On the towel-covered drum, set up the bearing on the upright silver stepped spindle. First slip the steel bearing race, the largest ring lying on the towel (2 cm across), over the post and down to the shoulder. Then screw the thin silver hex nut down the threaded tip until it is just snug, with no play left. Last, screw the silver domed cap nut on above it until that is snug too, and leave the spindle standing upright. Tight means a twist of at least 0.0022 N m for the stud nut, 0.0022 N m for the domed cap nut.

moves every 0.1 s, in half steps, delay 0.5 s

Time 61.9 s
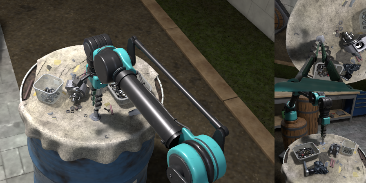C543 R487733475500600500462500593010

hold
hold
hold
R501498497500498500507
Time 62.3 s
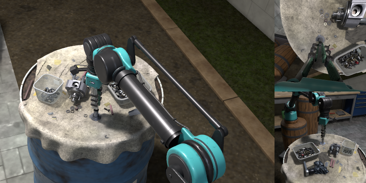C543 R487733475500600500540500592010

hold
hold
hold
hold
hold
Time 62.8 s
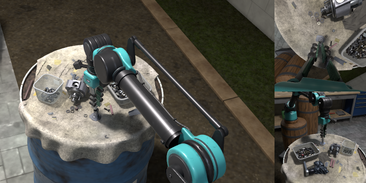C543 R487733475500600500565500576010

R502496499500476500500
R502496499500434500500
R501496497500404500500
R501496497500394500500
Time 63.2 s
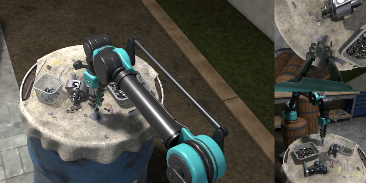C543 R487733475500600500564500577017

R501494497500392500500
R501494497500392500500
R501496497500394500500
R501496497500394500500
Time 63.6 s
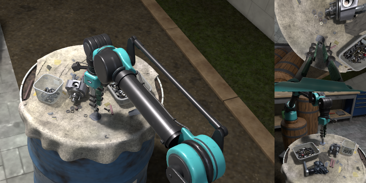C543 R487733475500600500545500589017

R501494497500392500500
R501494497500392500500
R501496497500394500500
R501496497500394500500
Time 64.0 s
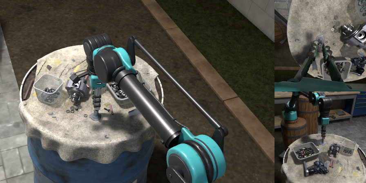C543 R487733475500600500467500594017

R502496499500392500500
R502496499500392500500
R501496497500394500500
R501496497500394500500
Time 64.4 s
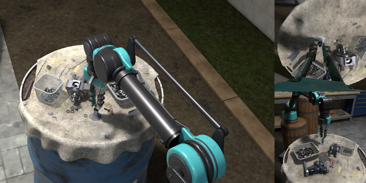C543 R487733475500600500409500542017

R501496497502392499500
R501496497502392499500
R501496497500394500500
R501496497500394500500
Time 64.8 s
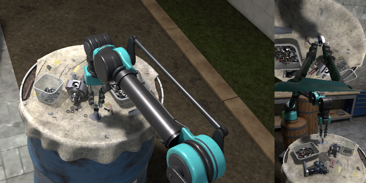C543 R487733475500600500407500463017

R501496497500392500500
R501496497500392500500
R501498497500394500500
R501496497500394500500
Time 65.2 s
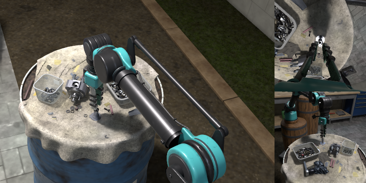C543 R487733475500600500462500408017

R501496497500392500500
R502496499500392500500
R502496499500416500500
R501496497500460500500
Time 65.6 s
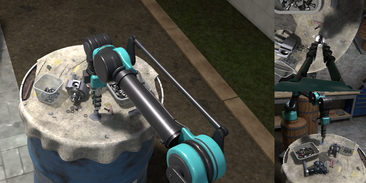C543 R487733475500600500540500408017

hold
hold
R501496497501500502491
hold
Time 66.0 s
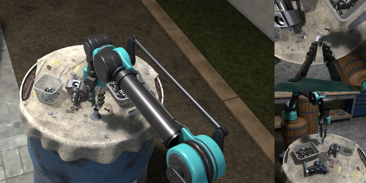C543 R487733475500600500594500466017

hold
hold
hold
hold
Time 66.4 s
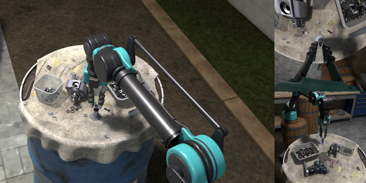C543 R487733475500600500598500483017

R501496497502508499500
R501498497500546500500
R501500497500584500500
R502500499500602500500
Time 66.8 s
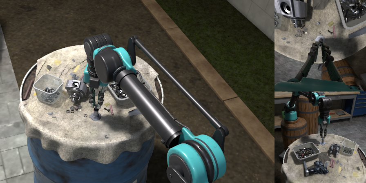C543 R487733475500600500599500483010

R501498497500606500500
R501498497500608500500
R501498497500608500500
R501498497500608500500
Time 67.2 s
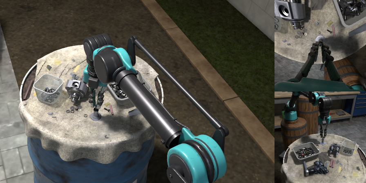C543 R487733474500600500595500469010

R501498497500608500500
R501498497500606500500
R501498497500606500500
R501498497500608500500
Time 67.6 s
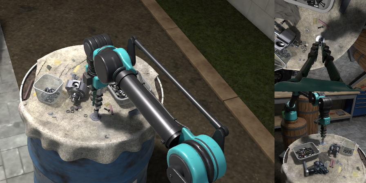C543 R487733475500600500545500411010

R501498497501608502500
R501498497501606502500
R501498497498606501500
R499498498498608501500
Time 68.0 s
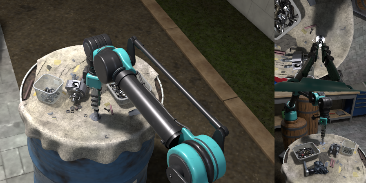C543 R487733475500600500467500406010

R502498499500608500500
R501498497500606500500
R501498497501606502500
R501498497501608502500
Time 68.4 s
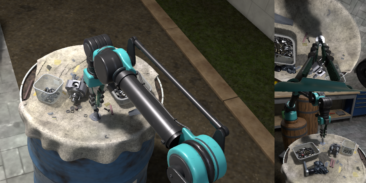C543 R487733475500600501409500458010

R501498497500608500500
R501498497500608500500
R499498498501606502500
R501498497501606502500
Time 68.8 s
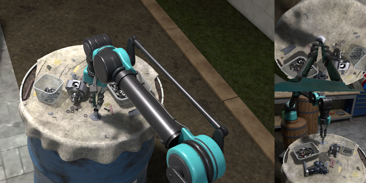C543 R487733475500600500407500537010

R502498499500608500500
R502498499500608500500
R501498497501600502500
R501498497501562502500
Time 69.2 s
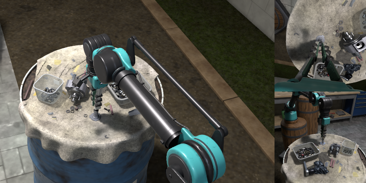C543 R487733475501600500463500593010

R501498497500522500500
hold
hold
R502498499500498500507
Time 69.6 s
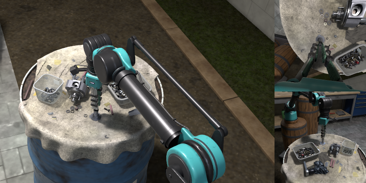C543 R487733475500600500541500591010

hold
hold
hold
hold
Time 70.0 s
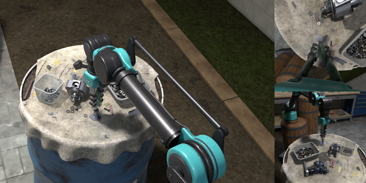C543 R487733475500600500565500576010

hold
R501496497500492500500
R501496497500456500500
R499496498501416502500
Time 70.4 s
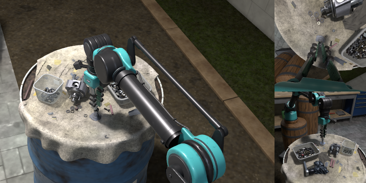C543 R487733475500600500564500576016

R499494498501396502500
R501494497502392499500
R503496497502392499500
R501496497500394500500
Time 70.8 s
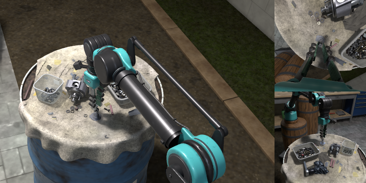C543 R487734475500600500563500578017

R501494497500394500500
R501494497500392500500
R501496497500392500500
R502496499500394500500
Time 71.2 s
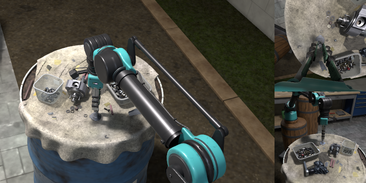C543 R487733475500600500497500600017

R501496497502394499500
R501496497502392499500
R501496497500392500500
R501496497499394498500
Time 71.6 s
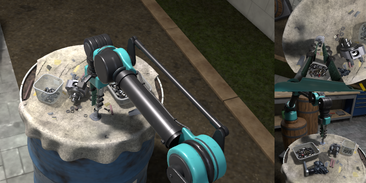C543 R487733475500600500426500567017

R501496497502394499500
R501496497500392500500
R502496499500392500500
R501496497500394500500
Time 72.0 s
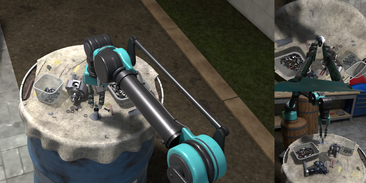C543 R487733475500600500400500493017

R501496497500394500500
R501496497502392499500
R501496497502392499500
R501496497500394500500
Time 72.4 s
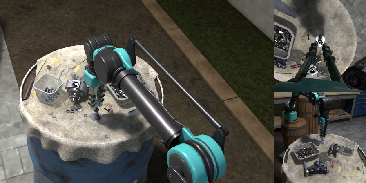C543 R487733475500600500436500423017

R501496497500394500500
R501496497500392500500
R501496497500392500500
R502496499500400500500
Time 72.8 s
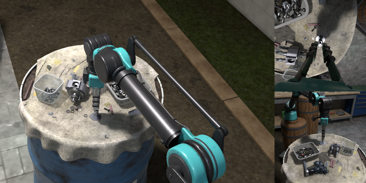C543 R487733475500600500511500401017

R502496499500438500500
R501496497500478500500
hold
hold
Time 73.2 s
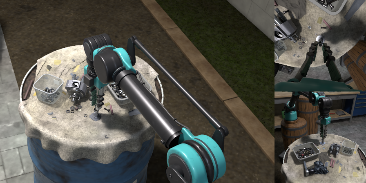C543 R487733475500600500579500439017

R501496497500500500491
hold
hold
hold
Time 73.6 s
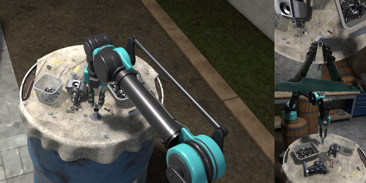C543 R487733475500600500599500483017

R501498497503508501500
R501498497503546501500
R501498497500586500497
R502500499498602501500
R502500499500606500500
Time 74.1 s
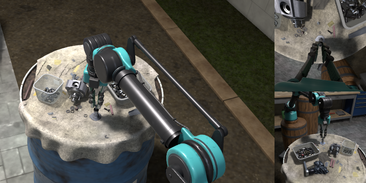C543 R487733475500600500599500483010

R501498497500608500500
R499498498500608500500
R501500497500606500500
R501500497500606500500
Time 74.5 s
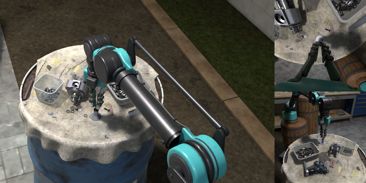C543 R487733475500600500588500452010

R501498497500608500500
R501498497500608500500
R501500497500606500500
R501500497501606502500
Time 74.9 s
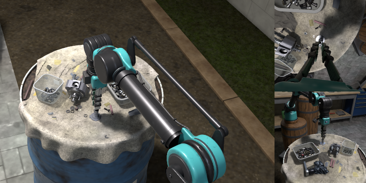C543 R487733475500600500526500403010

R501498497501608502500
R501498497500608500500
R499498498500608500500
R499500498500606500500
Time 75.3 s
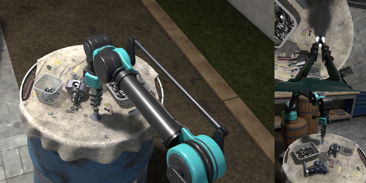C543 R487733475500600500449500414010

R501500497501606502500
R501498497501608502500
R501498497501608502500
R501500497499606503500
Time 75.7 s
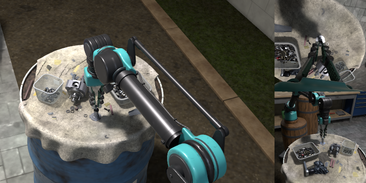C543 R487733475500600500403500478010

R501500497499606503500
R502498499500608500500
R500498500500608500500
R499500498500606500500
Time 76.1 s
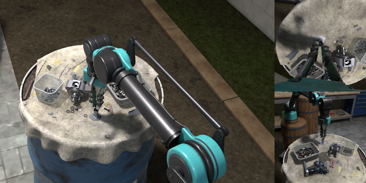C543 R487733475500600501416500555010

R501500497500606500500
R501498497501600502500
R502498499501564502500
hold
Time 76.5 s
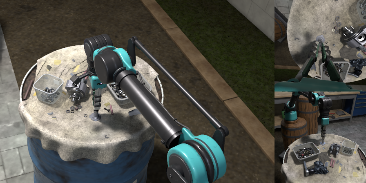C543 R487733475500600500482500598010

hold
hold
R501498497502500499507
hold
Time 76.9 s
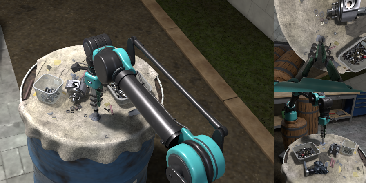C543 R487733475500600500556500583010

hold
R502498499500498500500
R501498497
hold
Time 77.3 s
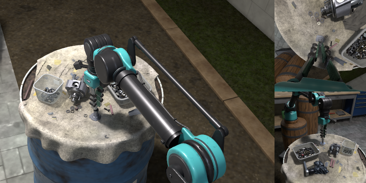C543 R487733475500600500565500576010

R501496497500476500500
R501494497500432500500
R501494497500404500500
R501496497500394500500
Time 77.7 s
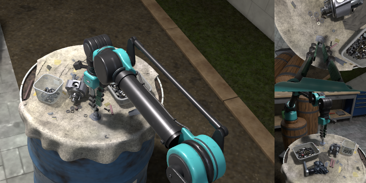C543 R487734475500600500564500576017

R502496499500392500500
R502494499500392500500
R501494497500394500500
R501496497500394500500
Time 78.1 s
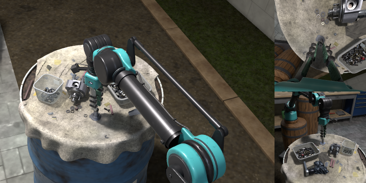C543 R487734475500600500536500593017

R501496497500392500500
R501496497500392500500
R501496497500394500500
R501496497500394500500
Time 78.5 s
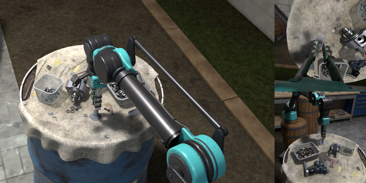C543 R487733475500600500458500591017

R501496497500392500500
R501496497500392500500
R501496497500394500500
R501496497502394499500
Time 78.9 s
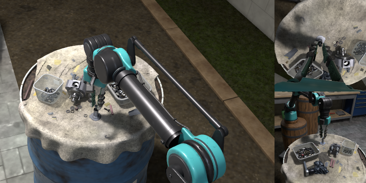C543 R487733475500600500405500533017

R502496499502392499500
R501496497500392500500
R501496497500394500500
R501496497500394500500
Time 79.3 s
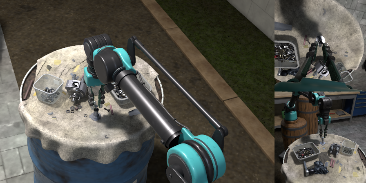C543 R487733475500600500411500454017

R501496497500392500500
R501496497500392500500
R501496497500392500500
R502496499500394500500
